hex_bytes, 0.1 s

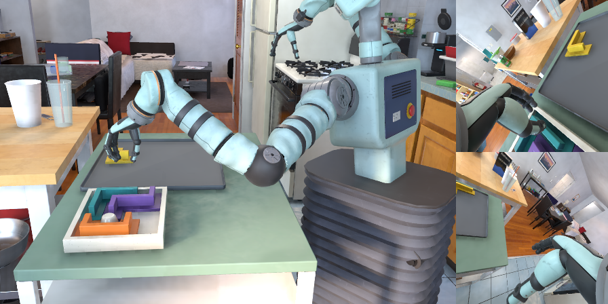R 190 153 1375, 0 100 0, -72 0 69, 81, tips 13 -10 103, 18 89 104, 3 90 105. L -241 352 920, 0 100 0, 97 -1 -24, 27, tips 13 -20 104, 18 -61 106, 4 -60 105. Base. Camera 1345, 1 34 94, 100 -2 0

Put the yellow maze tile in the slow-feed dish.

80080080080080080000080080080080080080080080080091F7127FF7FB8029C3A0F800800800800800800800800800800800800
